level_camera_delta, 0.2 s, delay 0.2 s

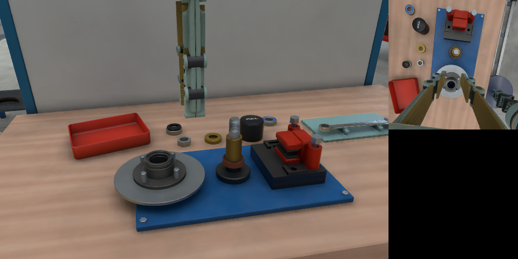R -9 191 511, 0 100 0, 16 0 -99, 46. Camera 372, -1 44 90, 100 3 0

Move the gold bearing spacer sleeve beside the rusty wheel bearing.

R573513513500500499499
